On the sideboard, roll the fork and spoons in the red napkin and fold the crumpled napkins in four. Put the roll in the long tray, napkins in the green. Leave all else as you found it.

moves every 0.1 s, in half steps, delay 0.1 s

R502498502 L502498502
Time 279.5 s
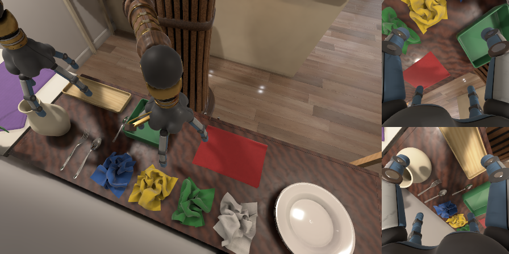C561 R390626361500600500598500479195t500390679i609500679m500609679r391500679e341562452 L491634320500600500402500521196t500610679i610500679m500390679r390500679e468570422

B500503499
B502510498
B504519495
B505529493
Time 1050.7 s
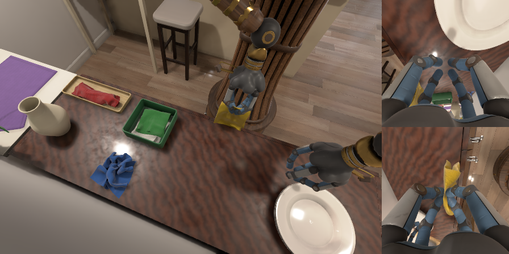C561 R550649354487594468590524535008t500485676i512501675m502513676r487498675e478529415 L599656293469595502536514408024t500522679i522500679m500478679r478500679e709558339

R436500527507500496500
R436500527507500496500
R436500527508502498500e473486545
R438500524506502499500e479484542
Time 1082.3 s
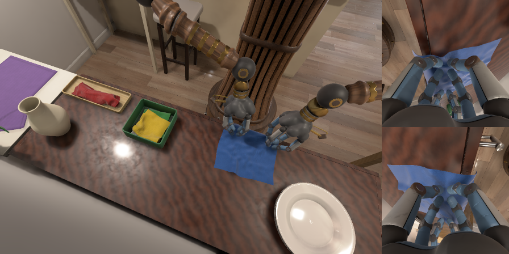C561 R559679345508591460591511541020t500480679i520500679m500520678r481500679e471575423 L597679329465592480537494407021t500520679i520498679m500480679r480500679e715570343

Ri510503505 L494504493i509501504
L497504497i509502504
Ri511503505 Li509503504
hold
Li509504504
Li509504504
Li509504504
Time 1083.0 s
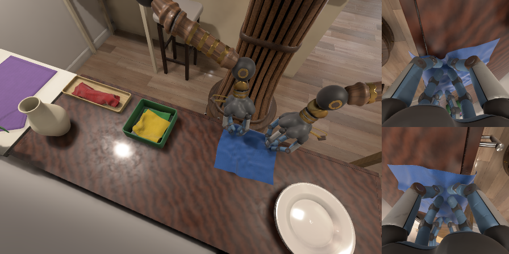C561 R559679345508591460591511541020t500480679i519500679m500520678r481500679e471575423 L596679328465592480537494407021t500520679i520498679m500480679r480500679e714569343

Li509504504
hold
R500502502 L500502498
R500498502 L500498498
R501494504i511502504 L500492500
R501486506 L500486502
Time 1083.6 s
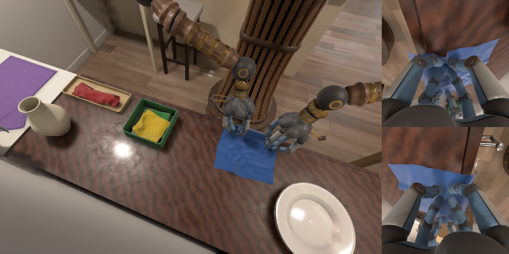C561 R559679345508591460591510541020t500480679i521501680m500520678r481500679e471574423 L596679328465592480537494407021t500520679i521501680m500480679r480500679e714569343

R500480508t500498500i510500502m500502500r497500500 L501480506t500502500i508501502m500498500r498500500
R502482518493502506500i504499500 L504482520489500498500i501499499
R505488530489502513500t500497500i495498497m500503500r497500500 L509486531481500498500t500502500i496498497
R508492537487502515500t500496500i495498497m500504500r496500500e510512492 L513492538477498499500t500503500i496498497m500496500r497500500
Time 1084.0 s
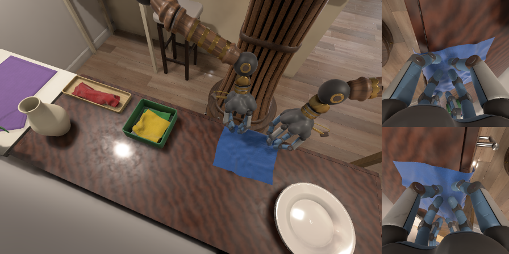C561 R559675347505590457591514540023t500478679i531502682m500521678r478500679e470573424 L597676330466591475537489408024t500522679i528502682m500478679r478500679e716568343

R508494537485502518500t500497500i495499497e511510487 L513494538477498497500i497499498m500497500
R508496537485502518500t500496500i501500498m500505500r495500500e515518486 L513496540477498497500t500505500i502499499m500495500r495500500
R508496535487502515500i502500499r497500500 L513498540477496497500t500502500i501500500m500498500r497500500
R508498537487502515500t500495500i505500500m500505500r495500500 L513498540477496497500t500505500i505500500m500495500r494500500
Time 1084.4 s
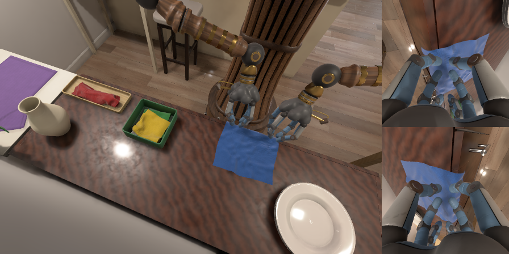C561 R560674355493585448588530536032t500474679i526500678m500526678r474500678e472576422 L600674338468586459538472412032t500526679i526500679m500474679r475500679e718575345

R507498539485502518500t500497500i503500500r497500500 L511496541475498497500t500502500i502500500m500497500r497500500
R508502535485502518500t500495500i505500500m500505500r495500500 L511502539477498497500t500506500i506500500m500494500r494500500
R509508531485502516500t500497500i503500500 L510508535477498499500t500502500i503500500m500498500r498500500
R508514525484502510500t500495500i506500500m500506500r494500500 L508516527480498502500t500506500i507500500m500494500r494500500
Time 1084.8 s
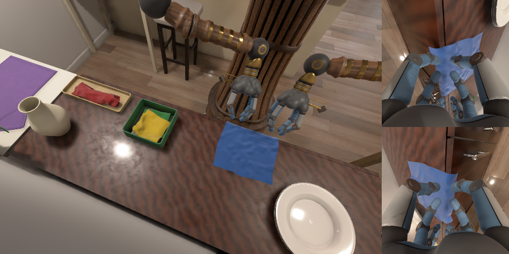C561 R561674362483577439584544531042t500469679i531500678m500531678r469500678e477582419 L603674346470577444539457419041t500531679i530500679m500470679r470500679e715585347

R511520520483502506500t500497500i503500500m500503500r497500500 L505520523481498506500t500502500i503500500m500497500r498500500
R510526516481500506500t500495500i506500500m500506500r494500500 L502524520481500508500t500506500i506500500m500493500r493500500
R509528514483500506500t500497500i503500500m500503500r497500500 L502528518483500508500t500502500i502500500m500497500r497500500
R506528509487500505500t500496500i504500500m500504500r496500500 L500528510487500507500t500505500i505500500m500495500r495500500
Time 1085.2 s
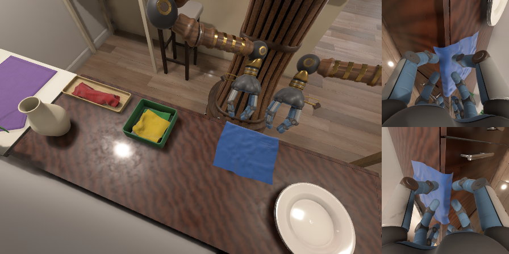C561 R563678366478567429582552524053t500464679i536500678m500536678r464500678e482591418 L604678350467567434542448426052t500536679i535500679m500465679r465500679e713595350

R501526504489500505500 L499528504491500506500
R500524500492500502500 L498524500495500503500
R499520496496500501500t500499500i502500500r498500500 L498520498496500501500r498500500
R499512496498500500500 L498512498496500501500
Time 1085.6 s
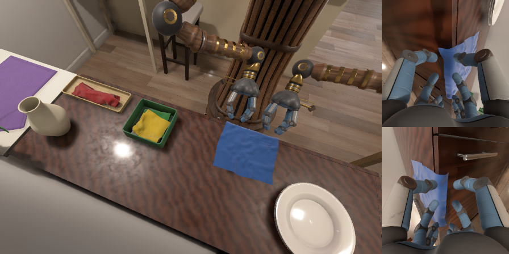C561 R563684366477561425581556520058t500461679i539500678m500539678r461500678e486597417 L604684350464561430544445429059t500539679i539500679m500461679r461500679e713601353

R500506500498500500500 L498506498
hold
L500500502
hold
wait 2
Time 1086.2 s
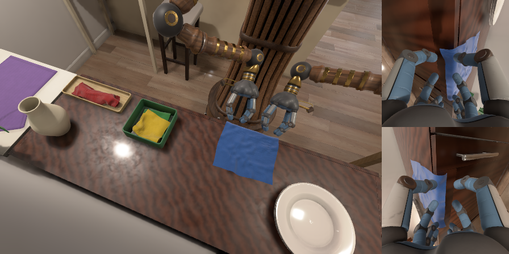C561 R563685365476561424580556520059t500460679i540500678m500539678r460500678e486599417 L603686350464560429544444430059t500539679i539500679m500461679r460500679e712603353

hold
L498498502
L496498501
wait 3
R500500500t500498500i501500500m500502500r499500500 L500500502t500502500i502500500m500498500r499500500
R500500498502502500500t500496500i503500500m500504500r497500500 L498500500502498500500t500503500i503500500m500497500r498500500
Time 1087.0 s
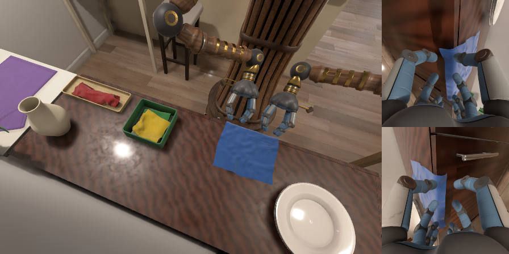C561 R563685365476561424580556520059t500460679i540500678m500539678r460500678e486599417 L603686350464560429544444430059t500539679i539500679m500461679r460500679e711603353

R499500496504502499500i504500500m500504500r496500500 L496500499503498497500t500504500i504500500m500496500r496500500
R501500494506502499500m500503500 L495500497505498497500t500502500i502500500r498500500
R500502492505502497500t500497500i504500500m500504500r496500500 L495502495506498499500t500504500i504500500m500495500r495500500
R501502494505502497500t500497500 L495500495506498499500t500502500i503500500m500497500r498500500
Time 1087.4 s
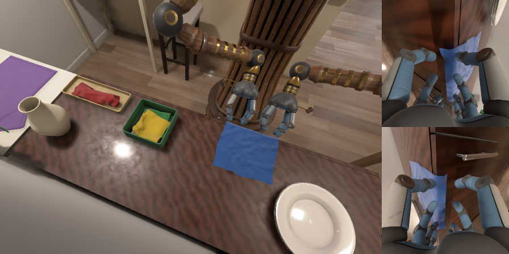C561 R563686364476563426581555520067t500457679i543500678m500543678r457500678e486598417 L602686349466563430544445429067t500543679i543500679m500457679r457500679e711603353

R501500494506502499500t500495500i505500500m500505500r495500500 L495500497505498497500t500505500i506500500m500495500r494500500
R501500494506502499500t500497500i503500500r497500500 L495500497505496497500t500502500i502500500m500498500r498500500
R501502494506504499500t500495500i505500500m500506500r495500500 L495500497503496497500t500506500i506500500m500494500r494500500
R498500492503504497500t500497500i503500500m500503500r497500500 L495500495503498497500t500502500i502500500m500498500r498500500
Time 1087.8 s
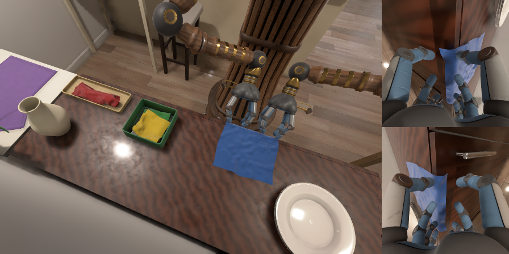C561 R564687362476567430582553521076t500452679i548500678m500548678r452500679e486598417 L601687348469566432545448428076t500547679i547500679m500453679r453500679e710603352

R498500490503502497500t500496500i504500500m500504500r496500500 L496502493504498499500t500504500i505500500m500495500r495500500
R495500487 L495502489
R495502485 L493500485502500500500
R494502483e500488492 L492500483t500501500
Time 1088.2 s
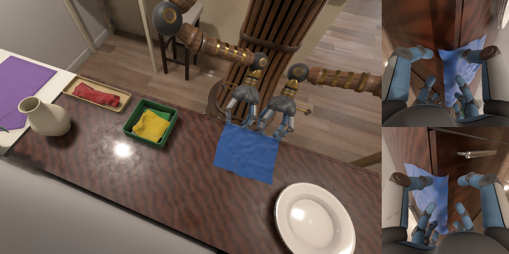C561 R563687360475569432583551521085t500448679i552500679m500552678r448500679e486597417 L600687346470568433546449427084t500552679i552500679m500448679r448500679e709603352

R493504489e501492494 L495504489
R497506495 L497506495
R500504498 L498506498
R500504500
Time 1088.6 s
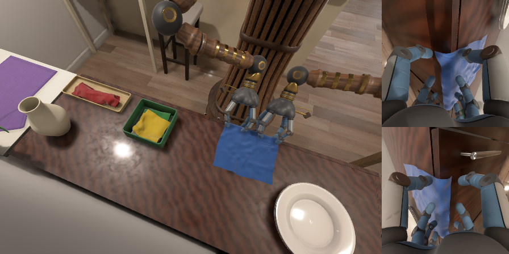C561 R562688357475569432583551521086t500447679i553500679m500553678r447499679e486596416 L599688343470569434545449427086t500553679i553500679m500447679r447501679e708602351

R498504500 L500504500r501499500
R497502497 L499504496
R496502493t500501500r501502500 L496502493r501498500
R494502491 L496502491
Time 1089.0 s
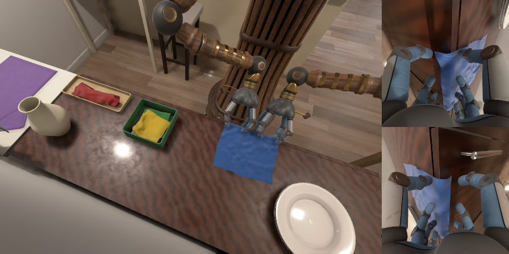C561 R562689357475568431583551521086t500447679i553500679m500553678r447499678e486596416 L599689343470568433546449427087t500553679i553500679m500447679r446501679e708602351

R493502489 L496502491
R493502489r501502501 L496502491r502498500
R494502493 L496502491
R497502495 L499502494
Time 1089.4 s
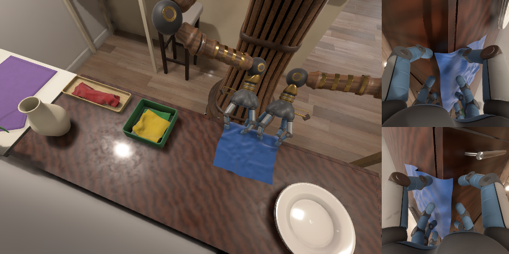C561 R561689354475568431583551521086t500447679i553500679m500553678r447499678e486596416 L598689341470568433546449427087t500553679i553500679m500447679r446501679e708602351

Rr502502500 L500504498
hold
hold
R498494502498500502500t500503500i498500500m500498500 L499496504498500498500t500497500i498500500m500502500r501499500
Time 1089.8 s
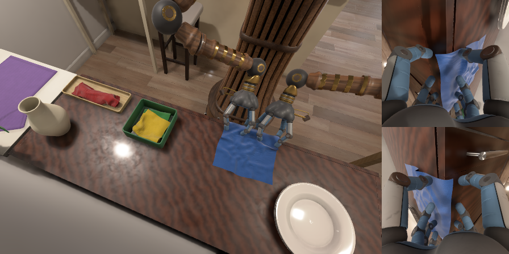C561 R561688353475568431583551521086t500447679i553500679m500553678r446500679e486595416 L597689339470568433546449427087t500553679i553500679m500447679r447500679e708601351

R499486506497498503500i497500500m500497500r505501499 L495488507496502501500t500496499i495500499m500504499r505499499
R500486508495498503500t500505499i492499499m500492499r509499498 L495486507494502501500t500494498i490500498m500509498r509500498
R498488509t500505498i491499498m500492498r510499497 L501486506494500501500t500494498i489500497m500510497r510500497
R497492507496498501500t500507498i489499497m500490497r510499497 L503490505t500494499i489501497m500509498r509500498
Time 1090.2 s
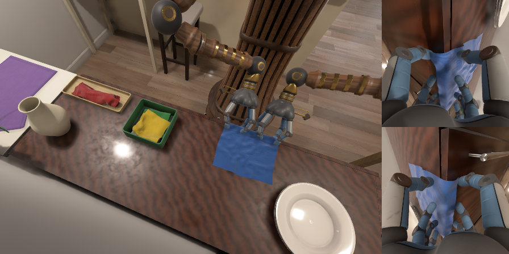C561 R560687354475566429582553520079t500451679i551501679m500549678r451501678e485595416 L597687340469566432545447428079t500549678i550499679m500451678r451500678e707602351

R497494505t500504499i494499498m500495499r505500499 L503494503496502501500i494501499m500504500r504500500
R497496505498500500500t500505499i492499498m500494499r506500499 L503496503t500495499i494501499m500506499r506500499
R497498505496500501500t500502501i496499500m500498501r502500501 L505496503498500502500t500497500i496501500m500502500r503500500
R497498505t500504499i494499499m500495499r505500499 L507496503498500502500t500496500i493501499m500505499r506500499
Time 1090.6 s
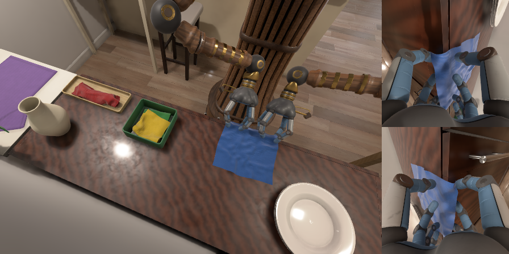C561 R560685355475565428582554520062t500458676i542501676m500540676r461500676e485595416 L598685341468564430545446429062t500542677i540499677m500460676r460500676e708601351

R497496505t500502500i497499500m500499500r501500500 L505496503496502501500t500498500i497501500m500502500r502500500
R497496505497498503500t500504499i493499499m500495499r505500499 L505496503t500496499i494500499m500505499r505500499
R497496507t500501500i497499500m500499500r501500500 L505498503498500500500t500498500i497500500m500502500r501500500
R497496507t500503500i495499499m500496500r504500500 L505498503496500501500t500496500i495500499m500504500r504500500
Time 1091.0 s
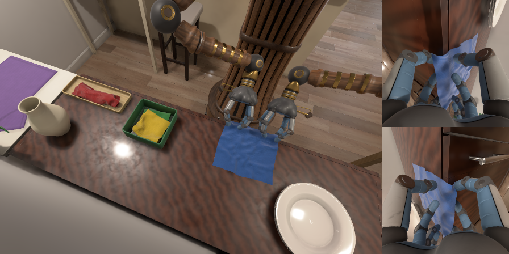C561 R559685356475563427581555519057t500461676i539501676m500537676r464500676e484595417 L599685341467563430545445430056t500539677i536500676m500464676r464500676e709601351

R497496505496500501500t500501501i498499500m500499501r501500501 L505496503t500499501i499500500m500501501r501500501
R497496507t500503500i496499499m500496499r504500499 L505496503498500500500t500497499i496500499m500504499r504500499
R497496507498498500500t500502500i498499500m500499500r501500500 L505496503498502502500t500498500i498500500m500502500r502500500
R496496509498498500500t500504499i495499499m500496499r504500499 L507496505t500496499i496500499m500505499r504500499
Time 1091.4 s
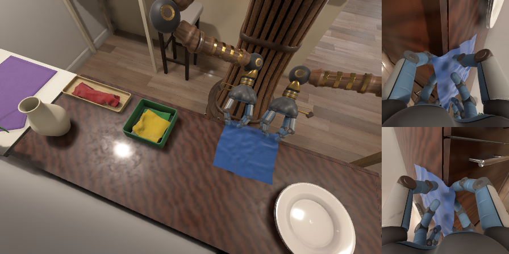C561 R559684357475561425581556518051t500463677i535501676m500534676r467500676e484595417 L600684341467561428546444431050t500536677i532500676m500467676r467500676e710601352

R496496509t500501500i499500500m500499500r501500500 L509496504498500500500t500501502i503500503m500497503r498500503
R496496509t500503499i496500499m500496499r504500499 L509496504t500496502i502500503m500502503r503500503
R494498512t500501501i500500501m500500501r500500501 L510496506t500493502i499500503m500506503r501500503
R494498512t500499503i503500504m500503504r497500504 L512496506t500492501i498500501m500504501r503500501
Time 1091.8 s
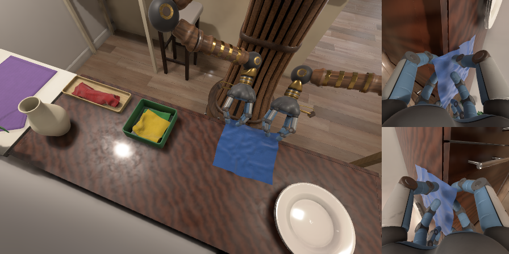C561 R558683359475561425581556519044t500467676i531500675m500531675r470500675e483594418 L602683342466560428546444431044t500532678i533500678m500468678r469500679e712600352

R494496512t500504503i498500504m500498504r502500504 L512498506t500496500i494500500m500505500r505500500
R495496513t500509501i493500502m500492502r507500502 L512498506t500496500m500505500r506500500
R494498512t500506500i496500500m500495500r504500500 L509496504i495500500r506500500
R497498507t500504498i494500497m500493497r506500497 L505496503i495500500
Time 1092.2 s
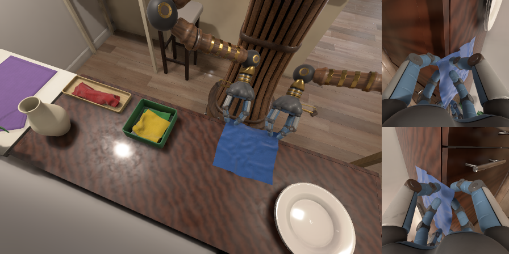C561 R557683361475561425581556519039t500471679i530500679m500530679r471500679e481594419 L604683343466560428546444431032t500525679i528500679m500474679r473500679e714600352

Rt500502500i498500500m500497500r502500500 Lt500499499i498500499m500503498r503500498
Rt500503501i497500501m500496501r503500501 Lt500495498i493500497m500508496r508500496
Ri498500501m500498501 Lt500499500i499500500m500502500r502500500
Rt500501499i498500499m500497499r502500499 Lt500498500i495500499m500504499r504500499
